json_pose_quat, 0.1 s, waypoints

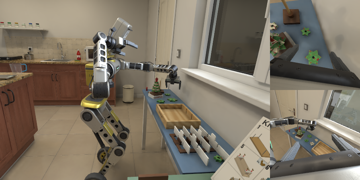R 230 -213 1235, 69 66 -29, 71 -56 42, 110. L 589 213 902, 15 49 -86, 95 -30 0, 107. Base. Camera 361 -1225 1276, -8 96 -28, 100 9 3
{"right": {"position": [0.230, -0.213, 1.235], "rotation": [0.090, -0.659, -0.460, -0.589], "gripper": 0.110}, "left": {"position": [0.589, 0.213, 0.902], "rotation": [0.160, -0.776, -0.571, -0.214], "gripper": 0.107}, "base": [0.000, 0.000, 0.000]}

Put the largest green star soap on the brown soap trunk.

{"right": {"position": [0.230, -0.213, 1.236]}, "left": {"position": [0.589, 0.171, 0.839], "rotation": [0.173, -0.736, -0.624, -0.199]}}
